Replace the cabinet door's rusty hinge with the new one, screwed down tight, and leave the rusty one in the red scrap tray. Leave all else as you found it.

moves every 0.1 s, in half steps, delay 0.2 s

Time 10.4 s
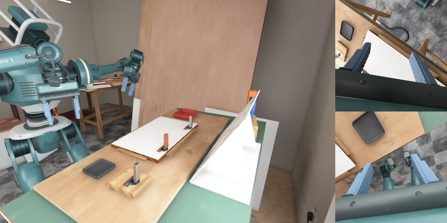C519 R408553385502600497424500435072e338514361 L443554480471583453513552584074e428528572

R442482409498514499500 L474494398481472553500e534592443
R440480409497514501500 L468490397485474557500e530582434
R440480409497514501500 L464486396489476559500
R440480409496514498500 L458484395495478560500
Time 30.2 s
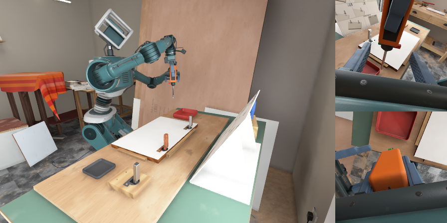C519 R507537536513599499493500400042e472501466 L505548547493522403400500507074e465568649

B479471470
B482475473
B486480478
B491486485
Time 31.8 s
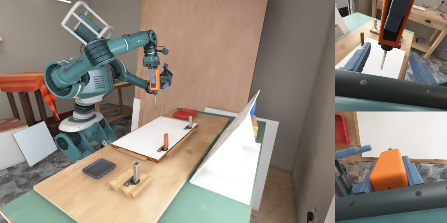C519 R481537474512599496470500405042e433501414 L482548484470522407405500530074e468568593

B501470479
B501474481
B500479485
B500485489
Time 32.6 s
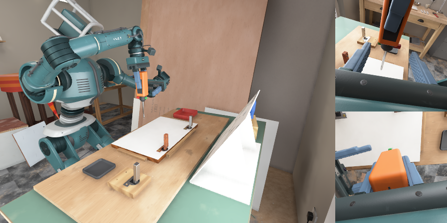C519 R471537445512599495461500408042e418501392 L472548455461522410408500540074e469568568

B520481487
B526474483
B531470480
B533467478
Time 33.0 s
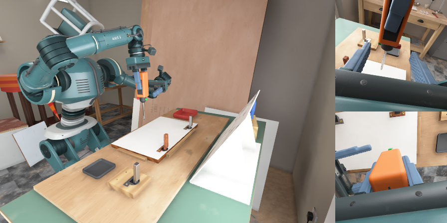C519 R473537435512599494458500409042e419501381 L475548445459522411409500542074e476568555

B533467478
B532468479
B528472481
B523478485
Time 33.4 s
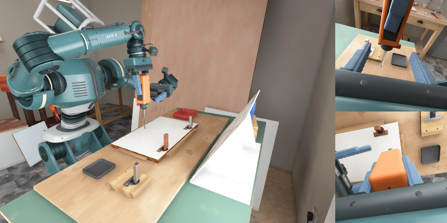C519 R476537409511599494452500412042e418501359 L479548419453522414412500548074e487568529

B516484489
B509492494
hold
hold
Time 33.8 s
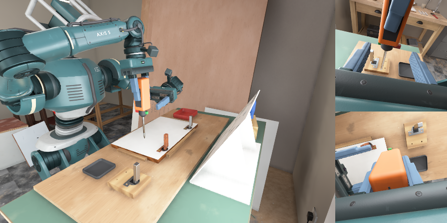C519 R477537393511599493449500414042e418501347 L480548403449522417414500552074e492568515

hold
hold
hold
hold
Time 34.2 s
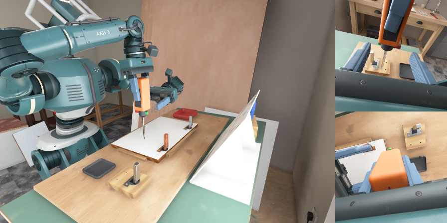C519 R477537393511599493449500414042e418501348 L480548403450522416414500552074e492568515

hold
L487516472500498500500
L476528444
L480524441
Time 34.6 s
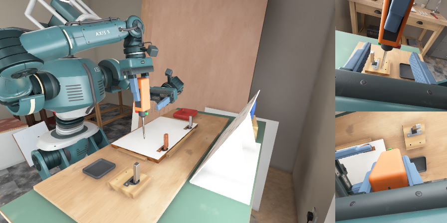C519 R477537393511599493449500414042e418501348 L480549402450522416414500551074e492568515

L493512454
L510506471
L519502483
L516500490500498500500
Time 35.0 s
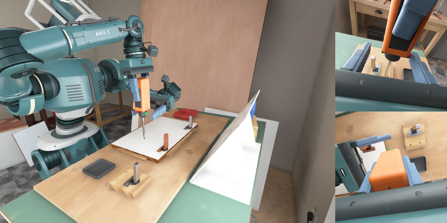C519 R477537393511599493448500414042e418501348 L478553391450522416414500551075e493570505

L506498501
L507494532
R501498507 L514490562
R512498539 L525492581
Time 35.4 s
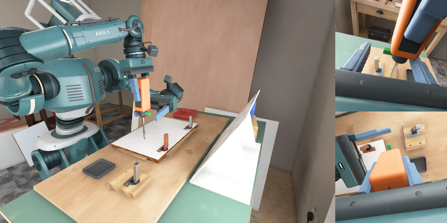C519 R477537393511599493449500414042e418501348 L480553390450522416414500551074e493570504

R524500574 L536502586
R530502590 L540518586
R532506589 L538532585
R538520578 L536540582
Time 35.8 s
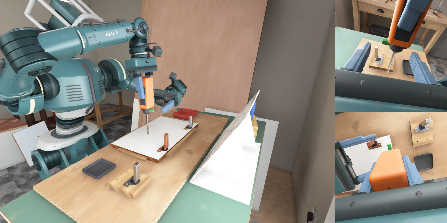C519 R482538406511599493449499414042e425500357 L487553410451522416414500550074e489569522

R543540568e539512561 L536542582501500498500
R545558549e534520550 L536550577504500495500
R542568532 L533560569510502494500
R531566518 L522574551518502491500
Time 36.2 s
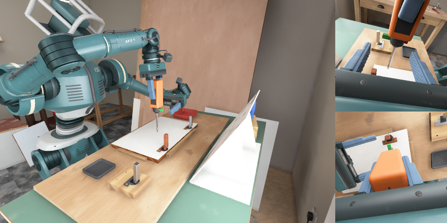C519 R491546421511599493448499414042e434503371 L495563428451524416414501550074e482568536

R519554507 L514584531525500485500
R508530502 L506586514528500483500
L503578504528500485500
L502546501518500491500
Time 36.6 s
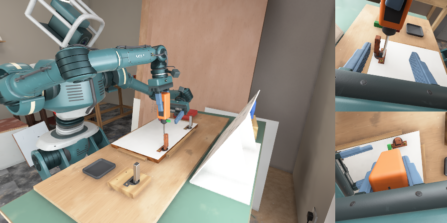C519 R496557423511599493448500414042e438509374 L498580436454542422414500551074e480566540

L499516502
L499502502
L500500500501500498500
hold
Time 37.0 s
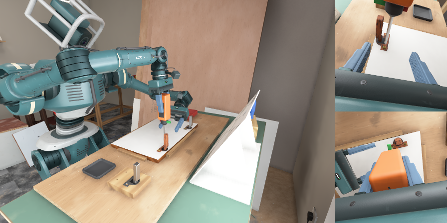C519 R496557423511599493448500414042e438509374 L498586437456549425414500551074e481566540

hold
R500510500
R502522501
R502522501
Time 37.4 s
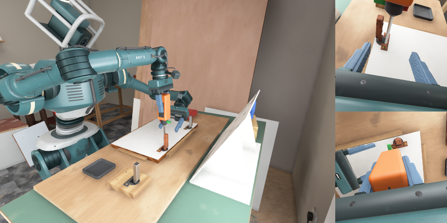C519 R496557423511599493448500414042e438509374 L498586437456550425414500551074e481566540

R499516502
R499516502
R500522500
hold
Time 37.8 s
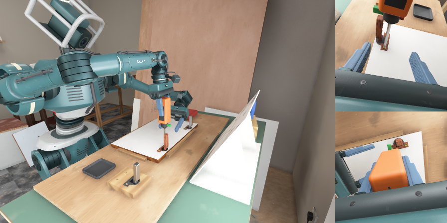C519 R496561424511599493448500414042e438511373 L498586437456550425414500551074e481566540

R500524500
hold
hold
R503524499502498501500
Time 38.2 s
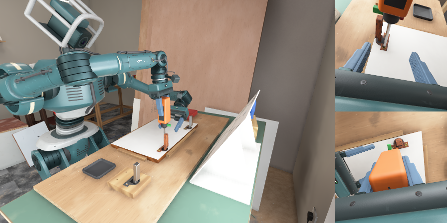C519 R495561424512599493448500414042e438511373 L498586437456550425414500551074e481566540

hold
hold
hold
R502526501 L503500499
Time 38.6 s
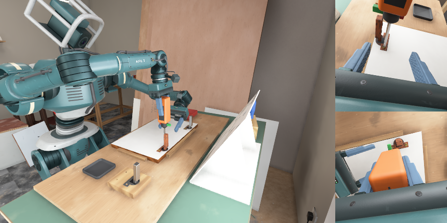C519 R496561424512599493449500414042e438511373 L498586437456550425414500551074e481566540

R502526501
R502526501
hold
R503526499
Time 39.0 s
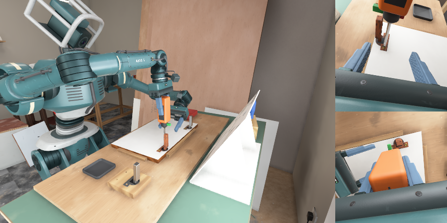C519 R496560424512599493449500414042e438511373 L498586437456550425414500551074e481566540

hold
R502526501
hold
hold
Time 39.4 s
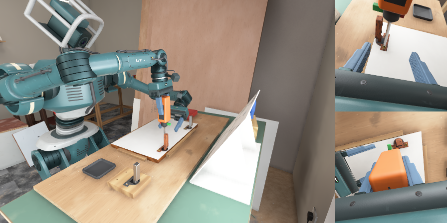C519 R496560424512599493449500414042e438511373 L498586437456550425414500551074e481566540

R503526499
hold
hold
hold
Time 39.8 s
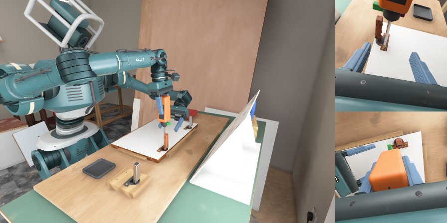C519 R496559424512599493449500414042e438511373 L498586437456550425414500551074e481566540

R502528501
R502528501
hold
hold
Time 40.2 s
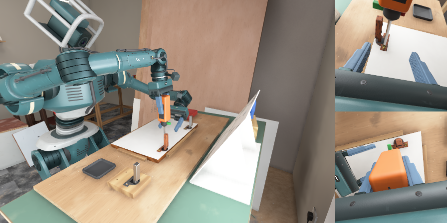C519 R496559424512599493449500414041e438510373 L498586437456550425414500551074e481566540

R503526499
hold
hold
hold
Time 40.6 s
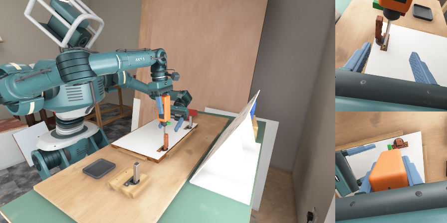C519 R496559424512599493449500414042e438510373 L498586437456550425414500551074e481566540

R502524501
R502518501
R500510500
R500500500
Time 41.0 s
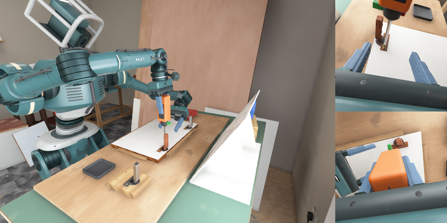C519 R496559424512599493449500414042e438510373 L498586437456550425414500551074e481566540

R498490495500500500500
R485482475e485484475
R472482453e474484452
R469498449e475494450
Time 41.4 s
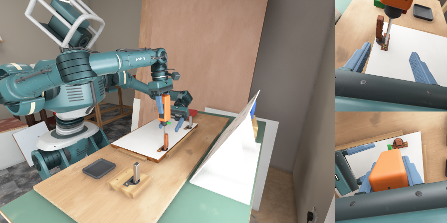C519 R494557422512599494449500414042e437509371 L498586437456550425414500551074e481566540

R476514462
R487512480
hold
R500498500
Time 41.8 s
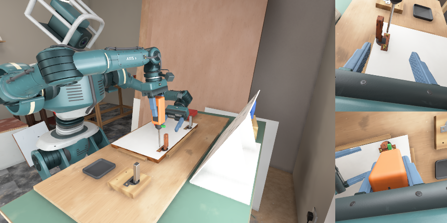C519 R489559413512599494449500414042e432509362 L498586436456550425414500551074e481566540

hold
R500500500
R499506502
R499512502
R497514501
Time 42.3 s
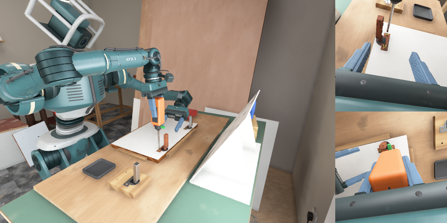C519 R489559413511599493449500414042e432509362 L498586436456550425414500551074e481566540

R498514499
R500516500
R500522500
R500524500
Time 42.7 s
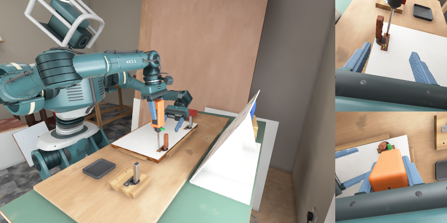C519 R489561413512599493449500414042e433511362 L498586437456550425414500551074e481566540

hold
hold
hold
hold
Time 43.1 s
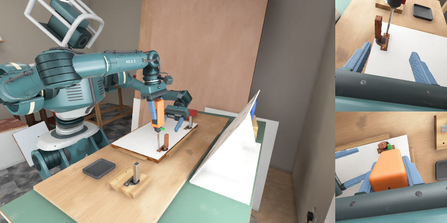C519 R489561413512599493449500414042e433511362 L498586437456550425414500551074e481566540

hold
hold
hold
R502522501
